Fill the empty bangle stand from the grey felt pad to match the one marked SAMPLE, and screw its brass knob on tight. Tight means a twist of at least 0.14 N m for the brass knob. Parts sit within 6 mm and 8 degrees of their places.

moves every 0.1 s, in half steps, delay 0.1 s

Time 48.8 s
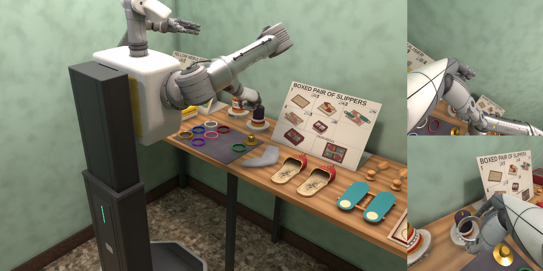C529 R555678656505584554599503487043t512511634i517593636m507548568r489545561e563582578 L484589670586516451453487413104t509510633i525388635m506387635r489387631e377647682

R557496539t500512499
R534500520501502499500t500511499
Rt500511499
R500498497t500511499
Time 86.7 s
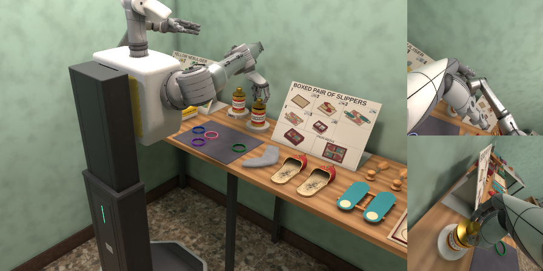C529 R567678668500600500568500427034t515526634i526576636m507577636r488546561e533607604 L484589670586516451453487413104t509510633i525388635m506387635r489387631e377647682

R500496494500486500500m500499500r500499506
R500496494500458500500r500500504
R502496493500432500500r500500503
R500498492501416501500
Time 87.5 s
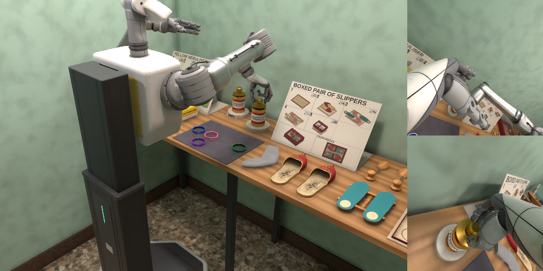C529 R567677667500600500600500495038t514524634i526578636m507578635r489543571e552589590 L484589670586516451452487413104t509510633i525388635m506387635r489387631e377647682

R500498494500404503500
R500498494500404503500
R501498496501404501500e553504432
R501498496501408501500
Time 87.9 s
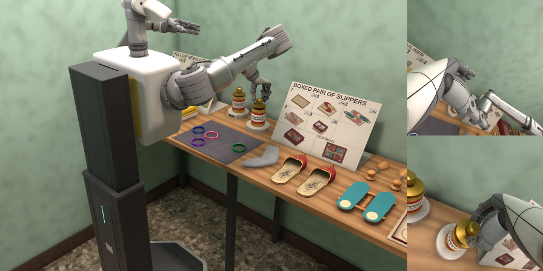C529 R566677667500600499580501560038t514524634i526578636m507578635r489543571e564583577 L484589670586516451452487413104t509510633i525388635m506387635r489387631e377647682

R503498497503412503500
R504498499503436503500
R507498499503470503500
hold
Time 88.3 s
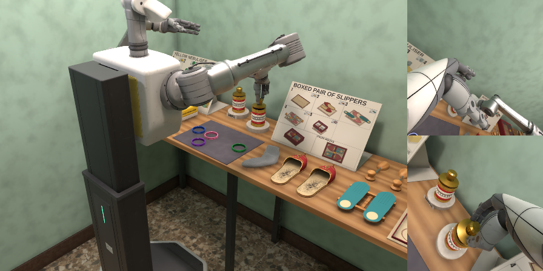C529 R566677667501600499533501594038t514524634i526578636m507578635r489543571e573589566 L484589670586516451452487413104t509510633i525388635m506387635r489387631e377647682

R500498497501500501500
Ri500499500
Rt500503500i500495500m500496500
Rt501504500i500494500m500495500
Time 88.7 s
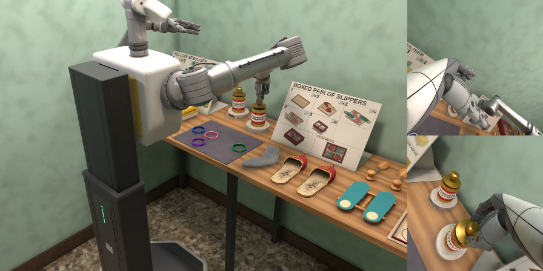C529 R567677667500600500530500596038t514524634i526578636m507578635r489543571e574590564 L484589670586516451452487413104t509510633i525388635m506387635r489387631e377647682

Ri500494499m500495500
Rt501503500i500494499m500495500
Rt500503500i500499500m500495500
Rm500495500
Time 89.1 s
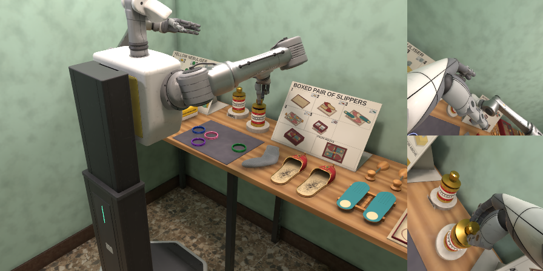C529 R567677667500600500530500595028t515528634i526572635m507571635r489543571e574590564 L484589670586516451452487413104t509510633i525388635m506387635r489387631e377647682

Ri499498499m500499499
Rt500508498i499495498m499497498r500500498
Rt501510498i499494499m499496498r500500497
Rt500509498i499494499r500500497
R497498497500522500500t500509498i499493499m500495499r500500497
R497500497500554500500t500510498r500500497e477486536
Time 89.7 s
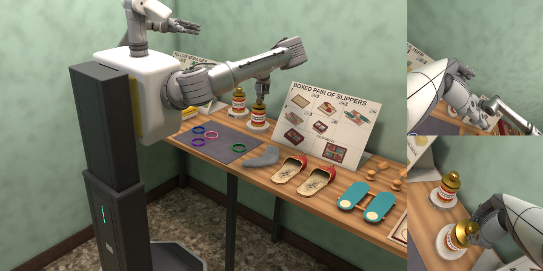C529 R567677667500600500531500595025t515529634i526571635m506571635r489543568e574590564 L484589670586516451452487413104t509510633i525388635m506387635r489387631e377647682

R496498499500578500500t500511497i499492498m500494498r500500497
R496498499500598500500t500513497m500493498r500501497
R497498500500610497500t500514496i499491497m500493497r500501497
R497498500500616497500t500514496r500501497
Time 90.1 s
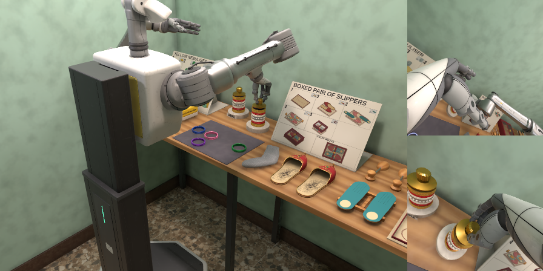C529 R567677667498600500578501562025t515530634i526571635m506570635r489544564e567586573 L484589670586516451453487413104t509510633i525388635m506387635r489387631e377647682

R497498500499618499500t500515496r500501497
R497496500499618499500t500515496i498492498m500494498
R497496500499616499500t500515496r500501498
R497496500499606499500t500515496r500501499
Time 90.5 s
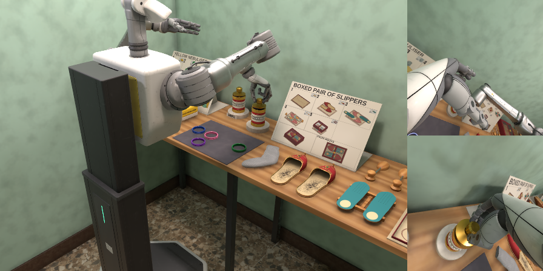C529 R567677667499600500599501484025t515529634i526570635m507570635r489545561e554590589 L484589670586516451453487413104t509510633i525388635m506387635r489387631e377647682

R499496501499592499500t500515496
R499496501500578497500t500514496
R497496497501548499500t500514496m500492497
R496498496501520499500t500514497
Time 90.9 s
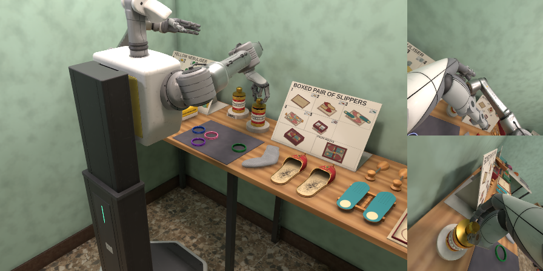C529 R567677668500600500571500430024t515530634i526571635m507571635r489546560e538604602 L484589670586516451453487413104t509510633i525388635m506387635r489387631e377647682

Rt499513497
Rt499513497
R499498496500500500500t499513497
Rt499513497
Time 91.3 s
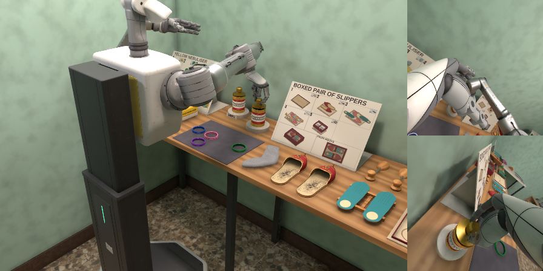C529 R567677667500600500568500427024t515530634i526571635m507571635r489546560e534606603 L484589670586516451452487413104t509510633i525388635m506387635r489387631e377647682

Rt499513497
Rt499513497
Rt499511497i499492498m500492497
Rt499505499i500497499m500497499
Rt500499500i500501500m500501500
hold
Rt500499500i499501500
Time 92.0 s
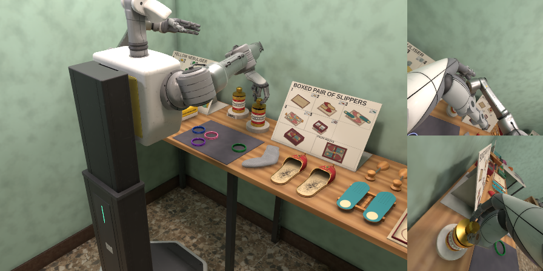C529 R567677667500600500568500427027t515530634i526572636m507573636r489546560e534607603 L484589670586516451453487413104t509510633i525388635m506387635r489387631e377647682

Rt500499500m500501500
Rt500498500i500502500m500502500
Rt499495500i500505500m500505500r500499502
Rm500505499r500499506
Ri500503500m500503500r500497507
R499498493500498500500m500500499r500498507
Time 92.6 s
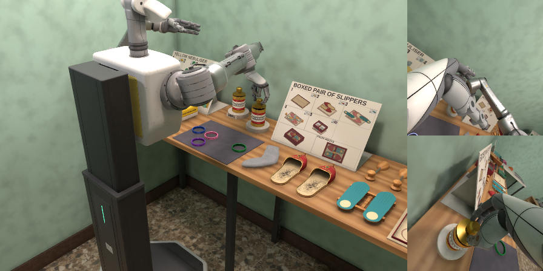C529 R567678668500600500568500427036t514525634i526577636m507578636r489545562e534607603 L484589670586516451453487413104t509510633i525388635m506387635r489387631e377647682

R500496494500474500500m500499500r500499505
R500496494500442500500i500499500r500500504
R500496494500422500500
R500496494501408501500
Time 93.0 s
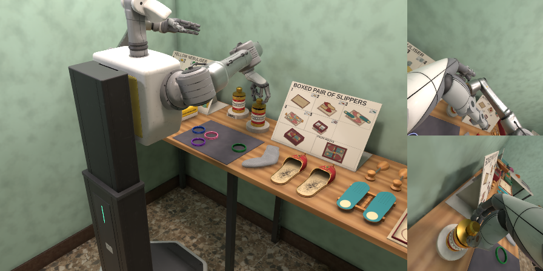C529 R567677668500600500581499441038t514524634i526578636m507578635r489543570e541601600 L484589670586516451452487413104t509510633i525388635m506387635r489387631e377647682

R499496496501394501500
R499496496501386501500
R499498496499384501500
R500498494499384501500
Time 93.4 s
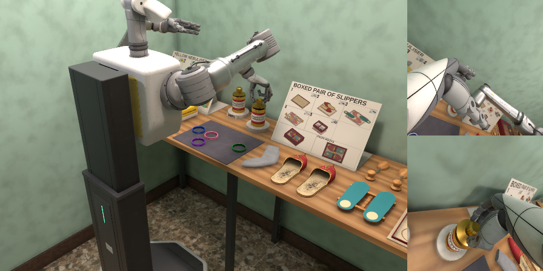C529 R567677667500600500600500510037t514524634i526577636m507578635r489543571e556588587 L484589670586516451452487413104t509510633i525388635m506387635r489387631e377647682

R501498496501384501500
R501498496503392503500
R501498496501402504500
R503498497503422503500
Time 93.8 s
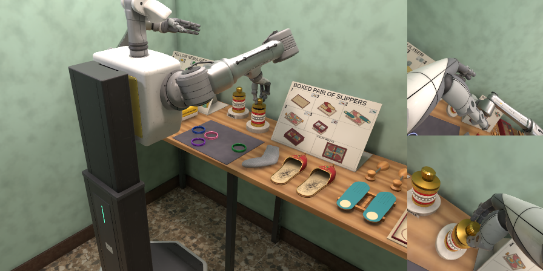C529 R566677667501600499561501579037t514524634i526577636m507578635r489543571e569586571 L484589670586516451452487413104t509510633i525388635m506387635r489387631e377647682

R504498499504458501500
R504498499
R500498500501498501500
R500498497
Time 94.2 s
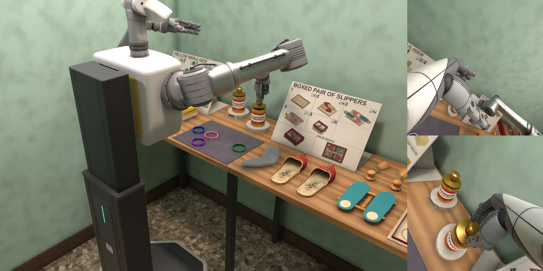C529 R566677667501600500530500595037t514524634i526577636m507578635r489543571e574592564 L484589670586516451453487413104t509510633i525388635m506387635r489387631e377647682

hold
Rt500502500i500496500m500497500
Rt501504500i500494500m500495500
Rt501504500i500494500
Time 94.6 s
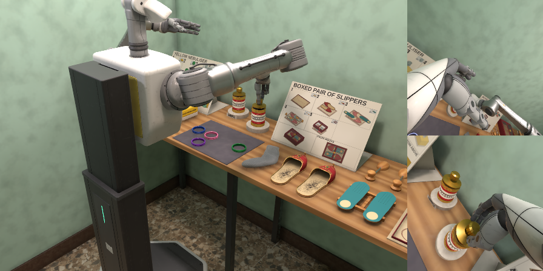C529 R567677667500600500529500596036t514524634i526576636m507577635r489543571e574592564 L484589670586516451452487413104t509510633i525388635m506387635r489387631e377647682

Rt501504500i500494500m500495500
Rt501504500i500499500m500495500
Rt500499500m500495500
Rt500504499i499496499m500499499
Rt501509498i499492498m500497498r500500497
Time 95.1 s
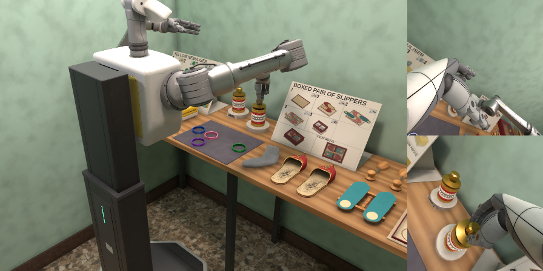C529 R567677667500600500529500596028t515527634i526572636m507571636r489543571e574592564 L484589670586516451453487413104t509510633i525388635m506387635r489387631e377647682

R499498496500514500500t501512498m500496498
R497498497499544501500t501511497r500500497e483488528
R497498497500572500500t501510497i499492498m500495498r500500497e471484545
R499498499501594499500t501511497m500494498r500500497
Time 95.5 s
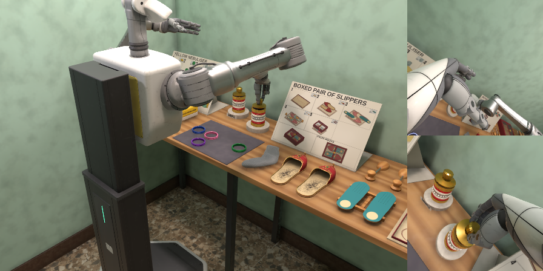C529 R567677667499600499547501588025t515530634i526570636m507571635r489543568e573590566 L484589670586516451453487413104t509510633i525388635m506387635r489387631e377647682

R499498499500608497500t501512497i498491498r500500497
R499496499499616499500t501514497m499493498r500501497
R499496499499618499500t501515497r500501497
R499496499499618499500t501515496i499491497r500501497
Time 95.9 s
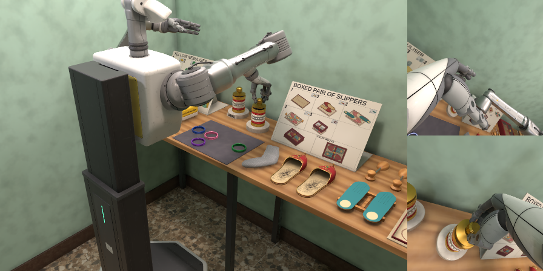C529 R567677667499600500595501531025t515529634i526570636m507571635r489544564e563588579 L484589670586516451453487413104t509510633i525388635m506387635r489387631e377647682

R499498499499618499500t501515496
R499498499499608499500t501515496r500501498
R499496499499592499500t501515496
R499496499499582499500t501515496r500501499
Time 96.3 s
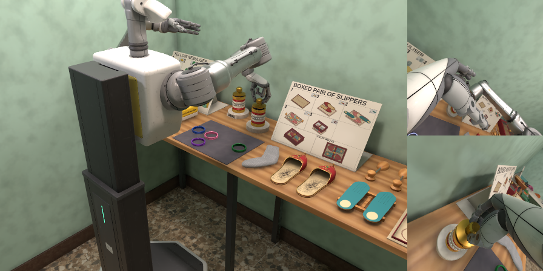C529 R567677667499600500592501462024t515529634i526569635m506571635r489545562e548598595 L484589670586516451453487413104t509510633i525388635m506387635r489387631e377647682

R497496497501560499500t501515496r500501499
R496496496501528499500t501514496i498492498m500492497
Rt500513497
R497496494500500500500t500513497
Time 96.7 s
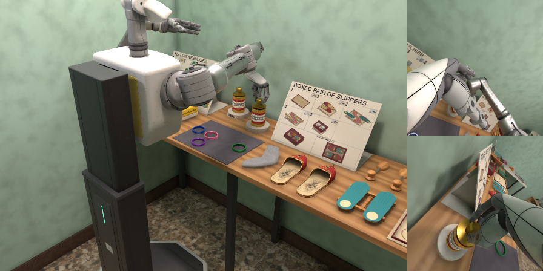C529 R567677668500600500569500427024t515531634i526570636m506572636r489546560e535607603 L484589670586516451453487413104t509510633i525388635m506387635r489387631e377647682

Rt500513496
Rt500513497
Rt500506499i499496499m500496499
Rt500499500i500499500m500499500
Ri500501500m500501500
Rt500499500
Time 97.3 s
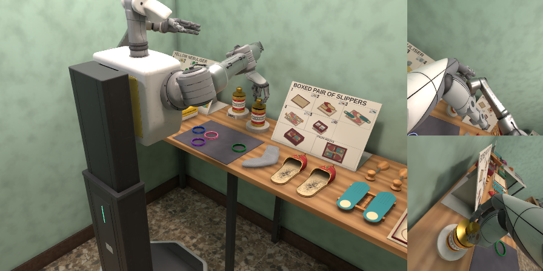C529 R567677668500600500569500427026t515529634i526571636m506573636r489546560e535607603 L484589670586516451453487413104t509510633i525388635m506387635r489387631e377647682

Rt500499500i500501500m500501500
R499498496t500498500i500501500m500501500
Rt499495500i499505499m500505499r500499501
Ri499507499m500505499r500498505
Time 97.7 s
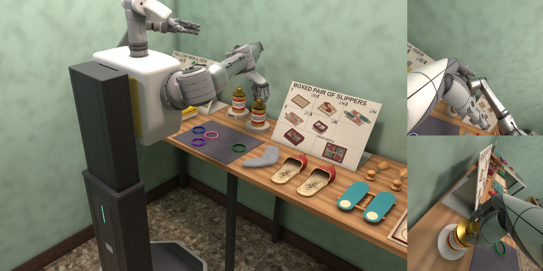C529 R567677668500600500569500427030t515528634i527573636m506575636r489546560e534607603 L484589670586516451453487413104t509510633i525388635m506387635r489387631e377647682

Ri499506499m501504499r500498508
Ri500502500m501500500r500498508
R500498494500482500500i500499500r500499506
R500498494500452500500
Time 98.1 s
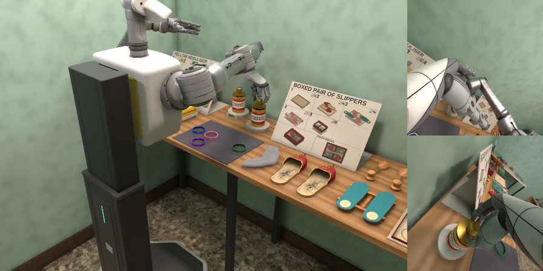C529 R567677668500600500569500428039t514524634i526579635m507579635r489543568e534607603 L484589670586516451453487413104t509510633i525388635m506387635r489387631e377647682

R500496492500430500500r500500502
R499496493500412500500
R497498494501398501500
R499498496501388501500e570444432
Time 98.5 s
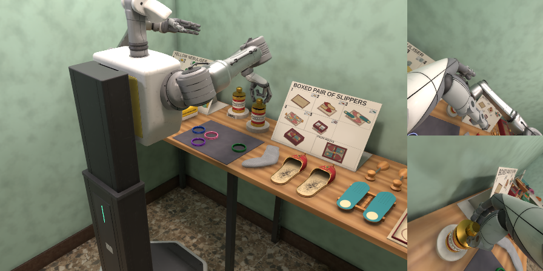C529 R567677668501600500594499465038t514524634i526578635m507578635r489543571e548597595 L484589670586516451452487413104t509510633i525388635m506387635r489387631e377647682

R500498494499384501500
R500496494499384501500
R500498494500384503500
R501498496503390503500
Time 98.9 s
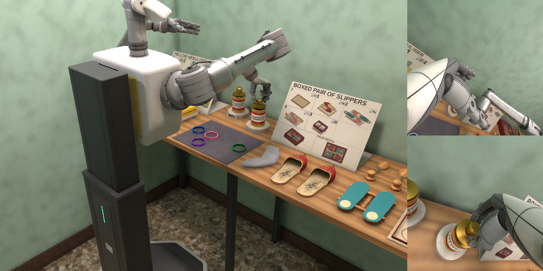C529 R566677667501600499585500553038t514524634i526578635m507578635r489543571e562587580 L484589670586516451452487413104t509510633i525388635m506387635r489387631e377647682

R501498496503402503500
R501498496503414503500
R503498497503446503500
hold
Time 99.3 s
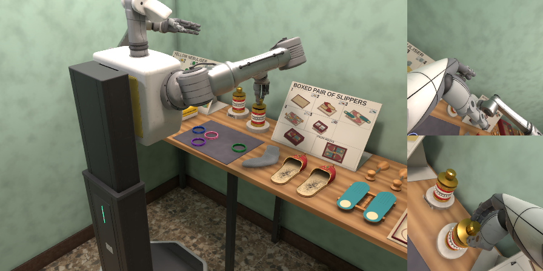C529 R566677667501600499533501594038t514524634i526578635m507578635r489543571e573591566 L484589670586516451452487413104t509510633i525388635m506387635r489387631e377647682

R500498500
R499498499501500501500
hold
hold
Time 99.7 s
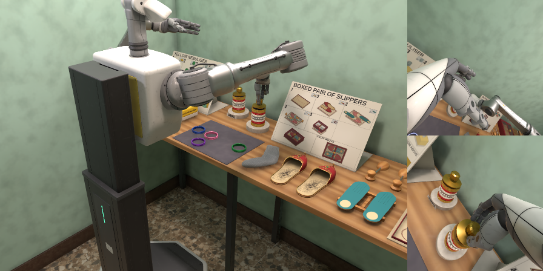C529 R566677667500600500530500595038t514524634i526578635m507578635r489543571e575593563 L484589670586516451452487413104t509510633i525388635m506387635r489387631e377647682

hold
hold
R500496497
hold
hold
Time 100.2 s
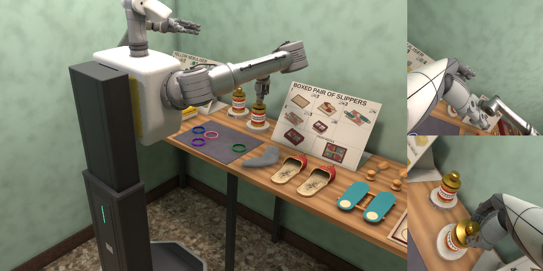C529 R567677667500600500530500595038t514524634i526578635m507578635r489543571e575593563 L484589670586516451452487413104t509510633i525388635m506387635r489387631e377647682

hold
Rt501503500i500497500m500496500
Rt501505500i500496500m500495500
Ri500496500m500495500
Rt501504500i500496500m500495500
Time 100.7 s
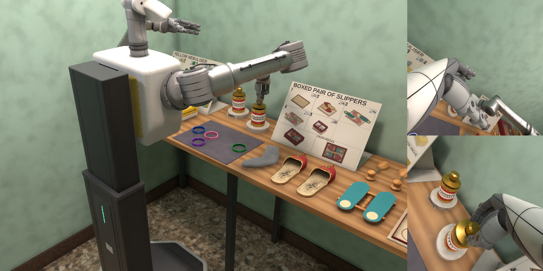C529 R567677667500600500530500595031t515527634i526575635m507574635r489543571e575593563 L484589670586516451452487413104t509510633i525388635m506387635r489387631e377647682

Rt501504500i500496500m500495500
Rt500499500i500496500m500499500
Rt500501500i499500500m500498499
Rt501507498i499498499m500496498r500500499
Rt501514497i499496499m500493498r500500497
Rt501512497m500494498
R499498496500520500500t501511498i500495499r500500497
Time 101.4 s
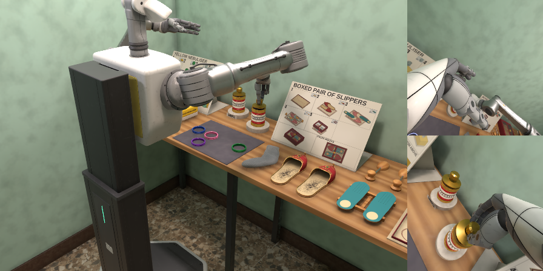C529 R567677667500600500530500595026t515529634i525572635m507572635r489543570e575593563 L484589670586516451452487413104t509510633i525388635m506387635r489387631e377647682

R497498497500554500500t501511498m499494498r500500497e481490532
R499498499500580500500t501512497i499494498m499493497r500500497
R499498499499600499500t501513496i499493498m499492497r500500497
R497496500499610499500t501515496r500501497
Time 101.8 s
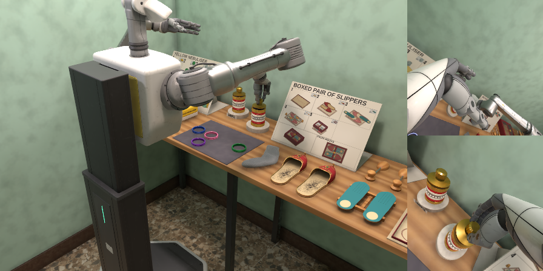C529 R567677667499600500558501581025t515530634i526571635m506571635r489543566e572591568 L484589670586516451453487413104t509510633i525388635m506387635r489387631e377647682

R499496501500616497500t501515496r500501497
R500496500500618497500t501515496r500501497
R500496500497618497500t501515496r500501498
R500496500499618499500t501515496
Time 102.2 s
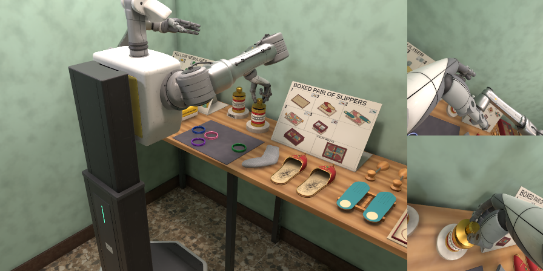C529 R567677667499600501599501515025t515530634i526571635m506571635r489544562e559592584 L484589670586516451453487413104t509510633i525388635m506387635r489387631e377647682

R500496500499604499500t501515496r500502499
R501496499499590499500t501515496
R500496497499578499500t500515496
R499496496500552497500t500515496
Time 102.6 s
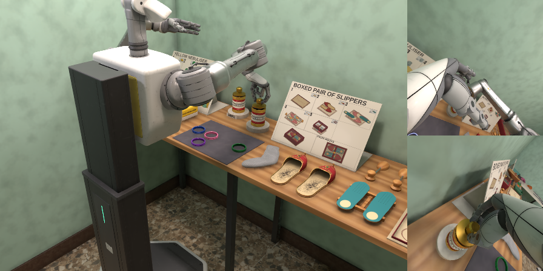C529 R567677668499600500583501444025t515530634i526571635m506571635r489546561e543602598 L484589670586516451453487413104t509510633i525388635m506387635r489387631e377647682

Rt500515496m501493498
Rt500514496
Rt500514496
R500498494t500514496m500492497
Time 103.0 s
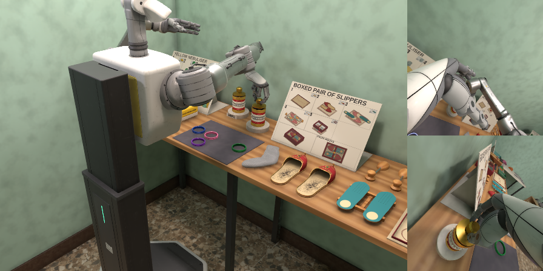C529 R567677668500600500568500427025t515530634i526571635m507571636r489547560e534607603 L484589670586516451453487413104t509510633i525388635m506387635r489387631e377647682

Rt500514496
Rt500514496i498493498
Rt500514496
Rt500513496i499493498
Rt500506499i500497499m500497499
Rt500499500i501500500m500501500
Ri500501500
Ri500501500m500501500
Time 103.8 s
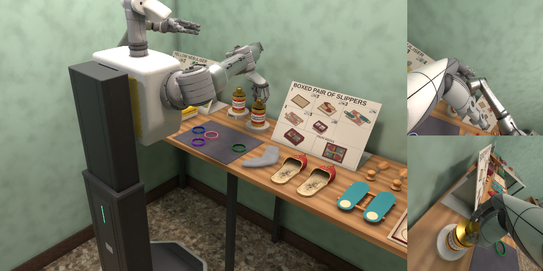C529 R567677667500600500568499427026t515530634i526572635m506572636r489547560e534607603 L484589670586516451452487413104t509510633i525388635m506387635r489387631e377647682

Rt500499500i500501500
Rt500498500i500502500m500501500
Rt499495500i500504500m500505500r500499502
Rm500505499r500498505
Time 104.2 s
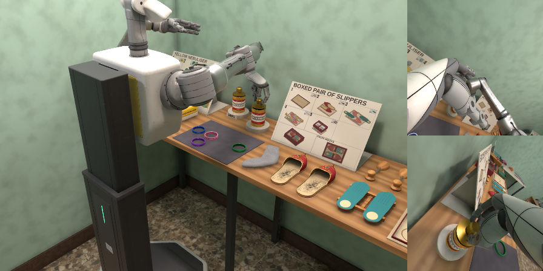C529 R567677668500600500568500427030t515528634i526574635m506574636r489546561e534607603 L484589670586516451453487413104t509510633i525388635m506387635r489387631e377647682

Rm500503499r500499506
Ri499501500r500499506
R500498494500480500500m500499500r500499505
R500496494500452500500r500499504
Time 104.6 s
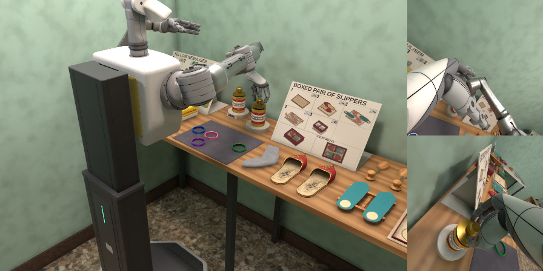C529 R567678668500600500569500428037t514524634i526577635m506578635r489545567e534607603 L484589670586516451452487413104t509510633i525388635m506387635r489387631e377647682

R500496494501430501500r500499503
R499496493500416503500
R497496494500406503500
R499496496500400500500
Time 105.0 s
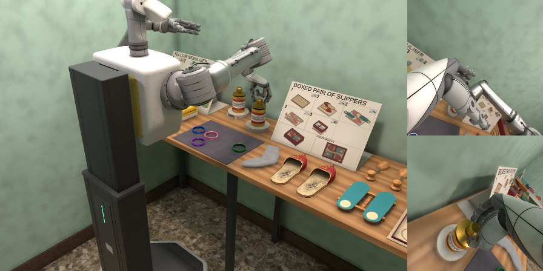C529 R567677667500600500596500472037t514524634i525577635m506578635r489543571e548598594 L484589670586516451452487413104t509510633i525388635m506387635r489387631e377647682

R499496496501398501500
R499498496501398501500
R500500494501400501500
R501500496501398501500
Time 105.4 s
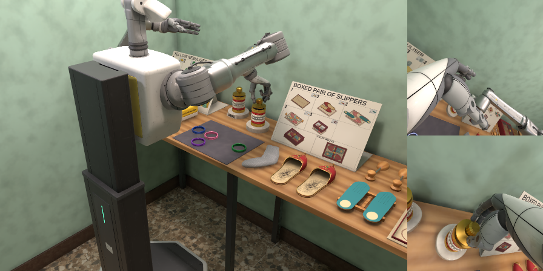C529 R566677667500600499590500543037t514524634i525577635m506578635r489543571e562589581 L484589670586516451452487413104t509510633i525388635m506387635r489387631e377647682

R501498496500398503500
R501496496500404503500
R503498497503410503500
R504498499503432503500
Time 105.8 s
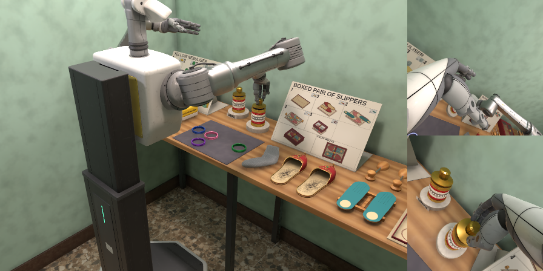C529 R566677667501600498541501591037t514524634i525577635m506578635r489543571e573591567 L484589670586516451452487413104t509510633i525388635m506387635r489387631e377647682

R507498499504466501500
hold
hold
hold
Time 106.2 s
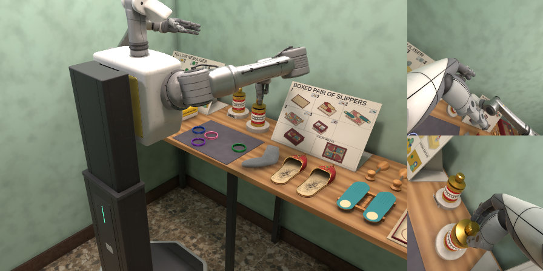C529 R567677667501600500519500598037t514524634i525577635m506578635r489543571e576598561 L484589670586516451452487413104t509510633i525388635m506387635r489387631e377647682

Rt500503500i500498500m500497500
Rt501505500i500496500m500496500
Rm500495500
Rt501504500i500496500m500496500
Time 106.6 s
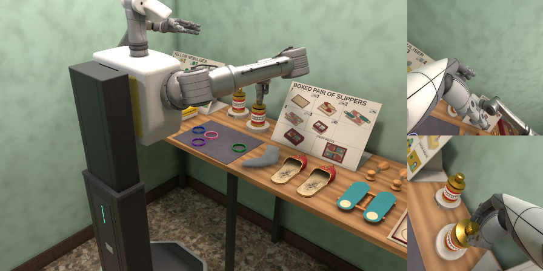C529 R567677667500600500519500598031t515527634i525575635m506574635r489543571e577598561 L484589670586516451452487413104t509510633i525388635m506387635r489387631e377647682

Rt501504500i500496500m500496500
Rt500499500i500496500m500495500
Rt500502500i500499500m500499500
Rt501508498i500498499m500497498r500500498
Rt501515496i499495498m500495497r500500497
Rt501516495i499494498m500494497r500500497
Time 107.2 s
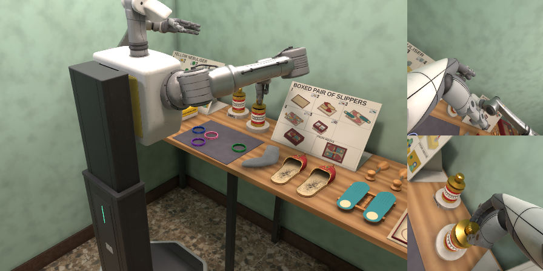C529 R567677667500600500519500598027t515528634i525572635m506571635r489543571e576598561 L484589670586516451453487413104t509510633i525388635m506387635r489387631e377647682

R497498497500518500500t501515496i499493498m500493498r500500497
R497498497499550501500t501515496r500500497e481472532
R497498497500576500500t501514497r500500497
R497498497500594500500t501514497r500500497
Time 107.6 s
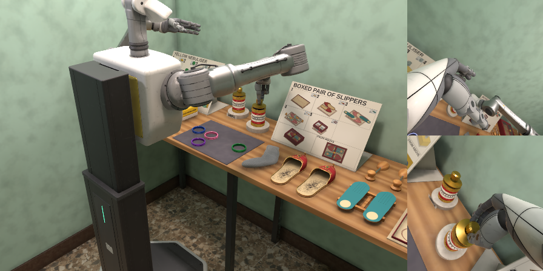C529 R567677667499600500534500594024t515531634i525571635m507571635r489543567e575595563 L484589670586516451453487413104t509510633i525388635m506387635r489387631e377647682

R497498500499602499500t501514497r500501497
R497498500499606499500t501514496r500501497
R497496500500608497500t501514496
R499498499500608497500t501515496r500501498
